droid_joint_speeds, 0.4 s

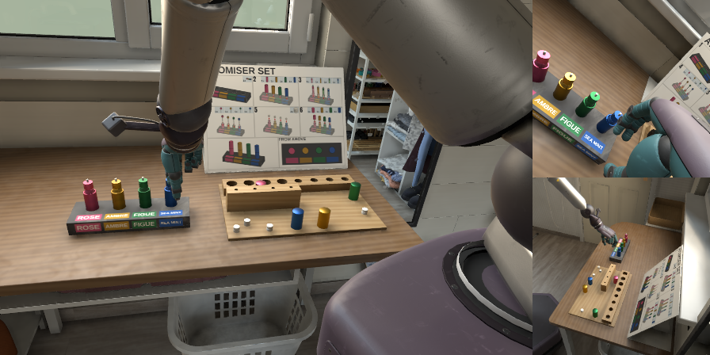R joints -54 53 -39 100 19 5 30, 592 171 113, 5 -1 -100, 97 -23 5, 37, tips 15 20 125, 24 72 125, 6 72 125, -10 40 67, -21 39 60. Torso joints 677. Camera -31 339 479, 76 -45 -47, -48 -87 7

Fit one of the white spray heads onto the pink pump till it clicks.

[0.83, -0.23, 0.62, 0.57, -0.51, -0.80, -0.29, 0.76, 0.000, 0.012, -0.001, 0.000, -0.004, 0.000, 0.000, -0.006, -0.001, 0.000, 0.000, 0.000, 0.000, 0.000, 0.000, 0.000]
